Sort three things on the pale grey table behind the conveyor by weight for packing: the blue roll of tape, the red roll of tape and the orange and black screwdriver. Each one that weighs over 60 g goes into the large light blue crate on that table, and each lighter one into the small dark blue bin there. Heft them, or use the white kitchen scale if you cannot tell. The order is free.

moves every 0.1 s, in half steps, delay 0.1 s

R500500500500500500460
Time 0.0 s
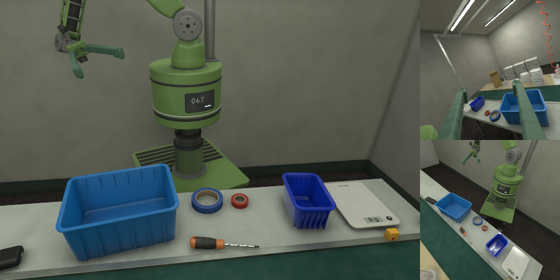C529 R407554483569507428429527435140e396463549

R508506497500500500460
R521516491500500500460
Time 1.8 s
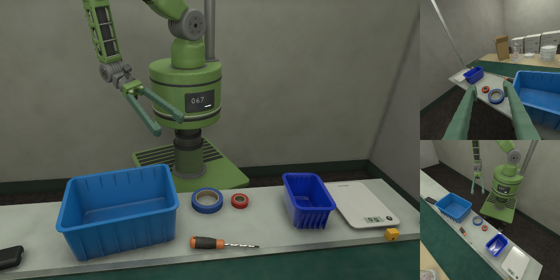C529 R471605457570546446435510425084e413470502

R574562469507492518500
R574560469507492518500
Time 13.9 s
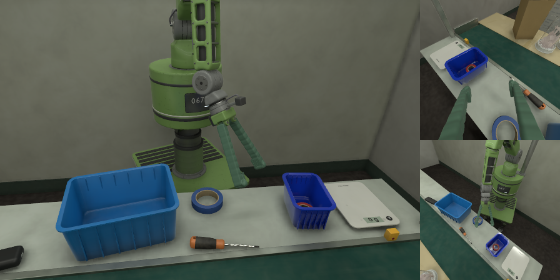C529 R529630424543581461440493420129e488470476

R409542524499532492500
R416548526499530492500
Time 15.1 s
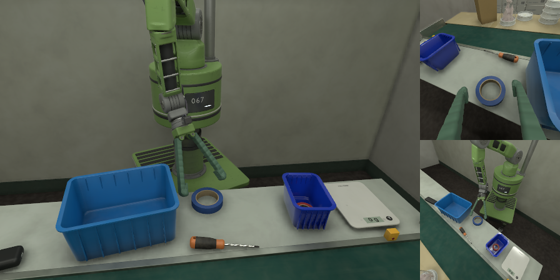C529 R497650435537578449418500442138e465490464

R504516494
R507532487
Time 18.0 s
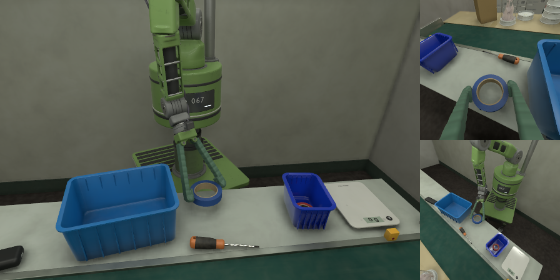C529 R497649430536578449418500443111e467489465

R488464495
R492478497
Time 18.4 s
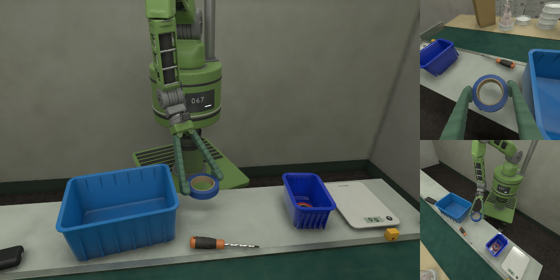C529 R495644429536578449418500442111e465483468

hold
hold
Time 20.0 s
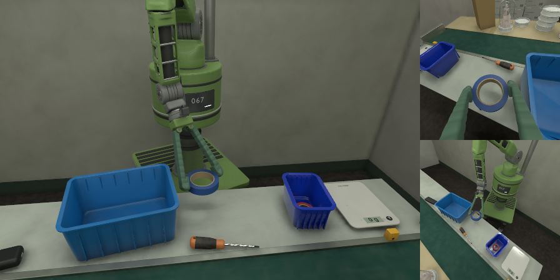C529 R495636429536578448417500444111e466475472

R471416488502512500500
R452422477502514500500
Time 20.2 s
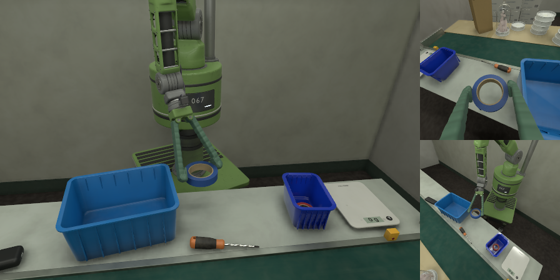C529 R492626428533578447415500448111e466466479

R433440464502516502500
R421458455502516502500
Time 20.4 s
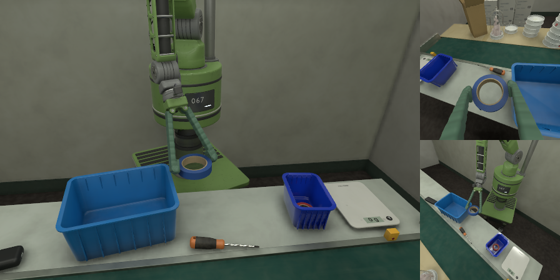C529 R485619424530579446412500453111e463459484

R415476452502516502500
R410490448500516502500
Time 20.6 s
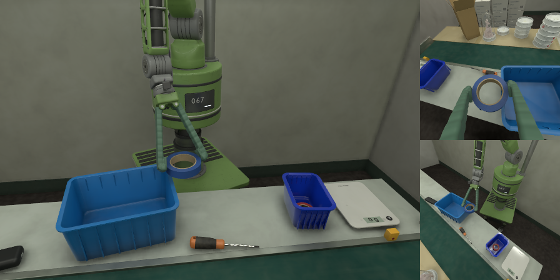C529 R476617419526579445409501458111e459457487

R412502448500516502500
R414510448500516502500
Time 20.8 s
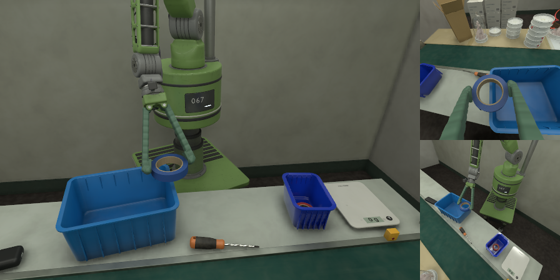C529 R466617413523580444407501463111e455459487

R416524449500514502500
R423540453500510502500
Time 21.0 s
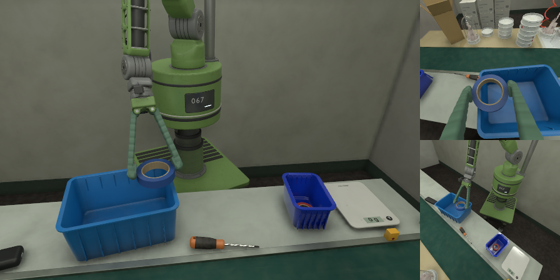C529 R456619407520580443405501468111e450462485

R433558458
R448574465
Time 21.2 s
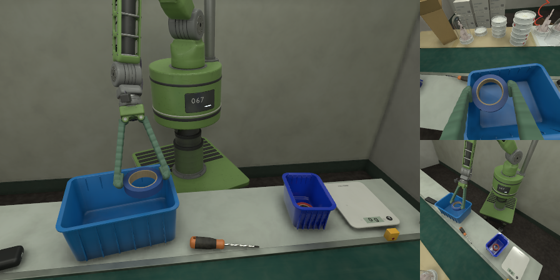C529 R449626403519580443405501469111e445469481

R466586476
R481594483
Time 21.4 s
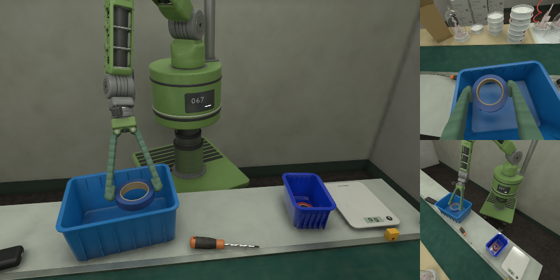C529 R445635400519580443405501469111e441478477

R493592492
R502582498
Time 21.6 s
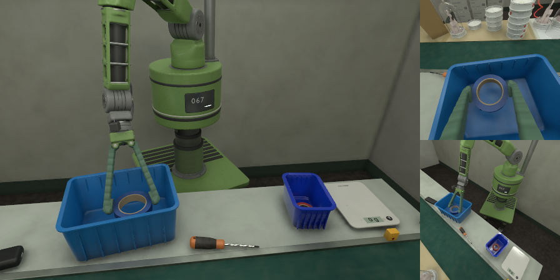C529 R444646399519580443405501469111e439487472

R506568502
R506554504500502500500
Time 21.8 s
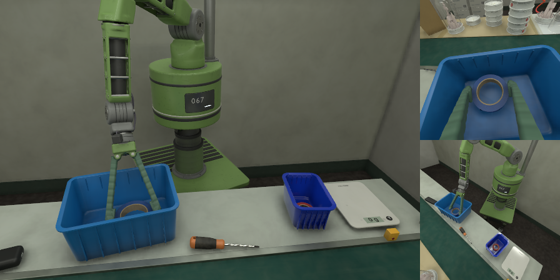C529 R444654399518580443405500470111e438494469

R506538504
R504524502
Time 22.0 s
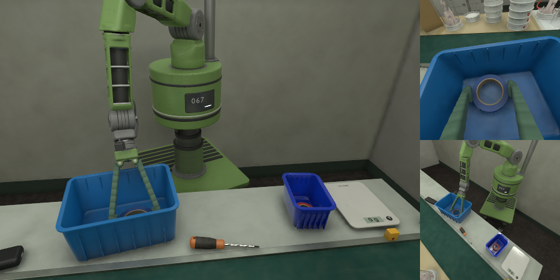C529 R445658399518580443405500470111e438498468

R502510500
hold
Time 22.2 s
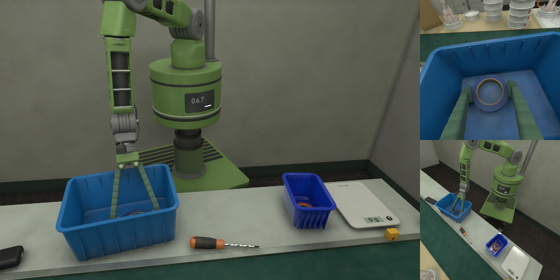C529 R445660399518580443405500470111e438500468

hold
R502500502500500500514
hold
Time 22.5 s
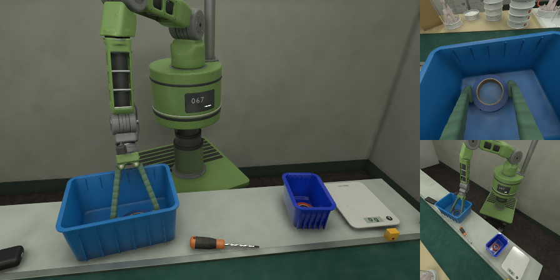C529 R445660399518580443405500470111e439500467

R500500500
hold
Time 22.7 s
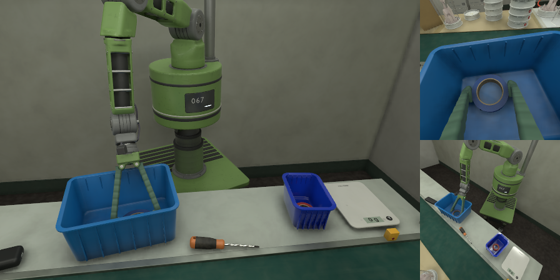C529 R445660399518580443405500470114e439500467

hold
hold
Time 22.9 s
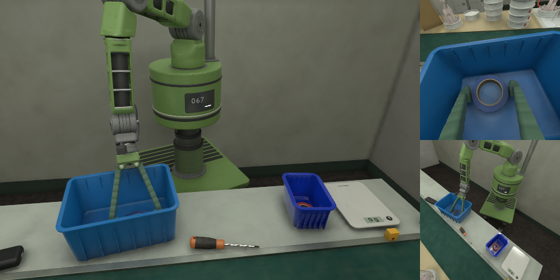C529 R445659399518580443405500470125e439500467

hold
hold
R500484498
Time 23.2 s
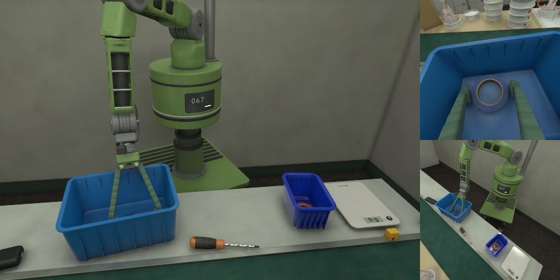C529 R445659399518580443405500470125e439500467

R498464494500504500460
R497442492504510500460
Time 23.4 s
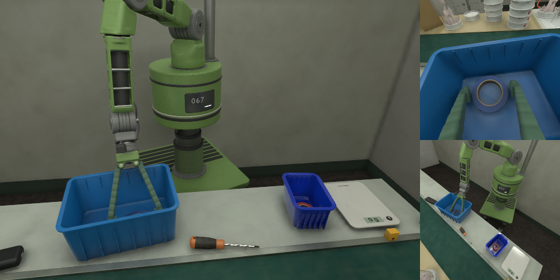C529 R445656398517580442404500471125e439496468

R501426488508516499460
R505426488512522499500
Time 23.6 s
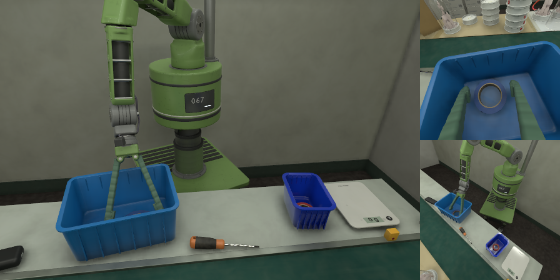C529 R445648397514581443403501477123e443488470

R509434489516526497460
R511442489518530497460
